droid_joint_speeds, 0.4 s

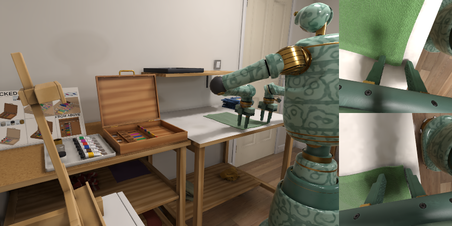R joints 48 32 -68 117 88 -122 25, 378 -117 28, 8 -1 -100, -100 1 -8, 40. L joints 73 34 -97 116 88 -98 26, 376 113 29, 7 1 -100, -100 0 -7, 40. Torso joints 330. Base. Camera -440 1143 397, 83 -51 -23, -52 -85 0

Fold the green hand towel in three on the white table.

[-0.06, -0.02, 0.00, -0.07, -0.12, 0.09, -0.10, 0.63, -0.07, -0.02, -0.01, -0.06, -0.09, 0.06, -0.05, 0.64, 0.001, 0.000, 0.000, 0.000]
